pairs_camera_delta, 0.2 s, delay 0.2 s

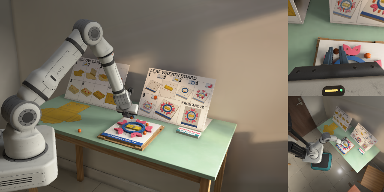R -70 110 1563, 17 45 87, 96 13 -26, 16. Camera 1488, 4 -94 -35

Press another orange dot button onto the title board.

position x=-1 y=+11 z=+4 grip=-7
